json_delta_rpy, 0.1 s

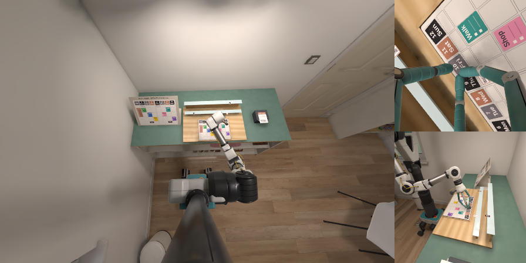R 601 -220 58, 35 -16 -92, -35 89 -29, 8, tips 0 -19 198, 5 2 198, -5 2 198. Base. Camera 33 -7 1194, 38 -1 -93, -2 -100 0

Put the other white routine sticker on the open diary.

{"arm": {"position": {"x": 2.2, "y": -4.2, "z": 0.0}, "rotation": {"roll": -2.2, "pitch": -2.2, "yaw": 2.5}, "grip": 0.03}}
